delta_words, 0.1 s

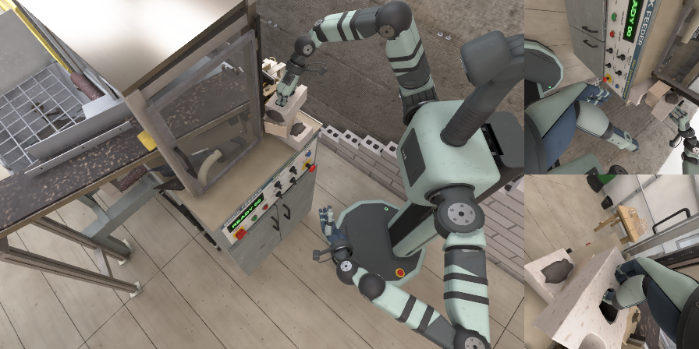R 10 873 753, -11 99 9, -60 1 -80, 13, tips 12 27 104, 19 53 105, 4 53 105, -8 36 47. L 117 911 341, -10 -29 95, 12 -95 -28, 81, tips 12 11 103, 18 -89 104, 3 -90 105, -10 -90 102. Camera 2043, -8 88 46, 100 9 0

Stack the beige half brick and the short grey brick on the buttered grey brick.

R right 1 down 2 near 1 tipaway 0 close 13t501515494i499493498m500493497r500500500 L right 1 tipaway 0t501500499i500500500m501500501r500500500
